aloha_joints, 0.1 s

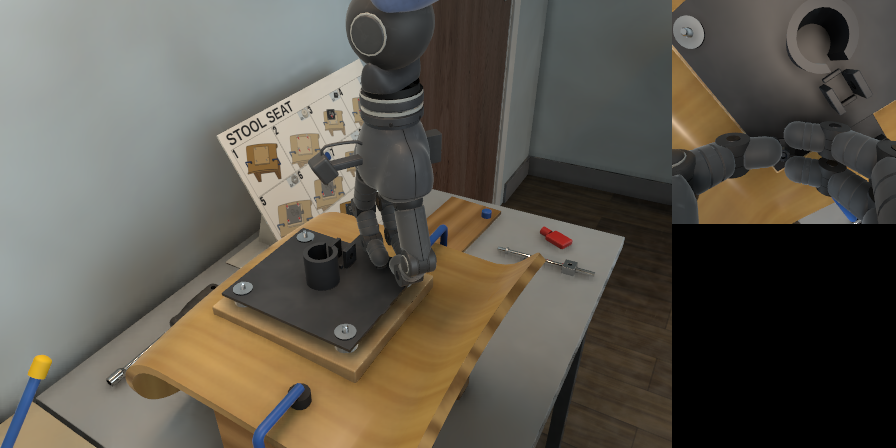R joints 11 133 -23 133 -55 25 -142, 411 -590 233, -1 0 -100, 0 -100 0, 1, tips 0 -13 159, 15 9 159, -15 12 161. Torso joints 600. Base. Camera 601 -107 625, -21 -81 -54, -95 29 -7
[0.196, 2.314, -0.397, 2.324, -0.964, 0.431, -2.481, 0.01, 0.000, -0.013, 0.159, 0.015, 0.009, 0.159, -0.015, 0.012, 0.161, 0.600, 0.000, 0.000, 0.000]

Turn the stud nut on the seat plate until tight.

[0.197, 2.315, -0.397, 2.324, -0.965, 0.433, -2.473, 0.00, 0.000, -0.009, 0.156, 0.015, 0.007, 0.158, -0.015, 0.007, 0.158, 0.600, 0.000, 0.000, 0.000]
